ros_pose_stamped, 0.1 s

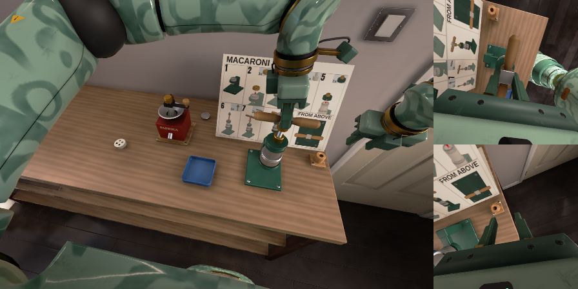R 506 -314 1009, 34 -6 -94, -16 -99 1, 38. L 458 -84 1103, 0 -18 -98, -100 2 -1, 25. Base. Camera 136 14 1382, 61 12 -78, 19 -98 0
right_pose: {position: {x: 0.5059, y: -0.3137, z: 1.0092}, orientation: {x: 0.981, y: -0.077, z: 0.176, w: 0.018}}
right_gripper: {position: 0.0377}
left_pose: {position: {x: 0.4585, y: -0.0840, z: 1.1026}, orientation: {x: 0.696, y: -0.712, z: 0.066, w: 0.063}}
left_gripper: {position: 0.0254}
base: {forward: 0.0000, left: 0.0000, turn_left: 0.000}

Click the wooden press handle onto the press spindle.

right_pose: {position: {x: 0.5057, y: -0.3133, z: 1.0094}, orientation: {x: 0.981, y: -0.076, z: 0.176, w: 0.019}}
left_pose: {position: {x: 0.4581, y: -0.0844, z: 1.1031}, orientation: {x: 0.696, y: -0.712, z: 0.066, w: 0.063}}
left_gripper: {position: 0.0364}
